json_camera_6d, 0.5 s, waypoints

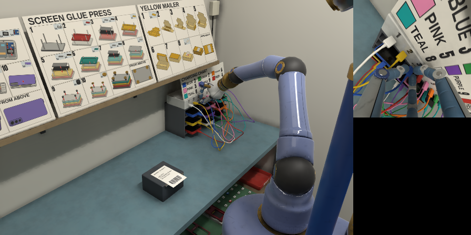R 129 -92 1451, -53 36 76, 39 -70 60, 12, tips 0 -16 146, 9 6 144, -13 8 146. Base. Camera 759, 0 -89 -45
{"arm": {"position": [0.129, -0.092, 1.451], "rotation": [-0.751, -0.618, -0.234, 0.388, -0.699, 0.601], "gripper": 0.012, "thumb": [0.000, -0.016, 0.146], "index": [0.009, 0.006, 0.144], "middle": [-0.013, 0.008, 0.146]}, "base": [0.000, 0.000, 0.000]}

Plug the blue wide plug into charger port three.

{"arm": {"position": [0.128, -0.091, 1.452], "rotation": [-0.750, -0.618, -0.234, 0.389, -0.699, 0.600], "gripper": 0.000, "thumb": [0.000, -0.007, 0.142], "index": [0.004, 0.002, 0.141], "middle": [-0.002, 0.000, 0.141]}, "base": [0.000, 0.000, 0.000]}
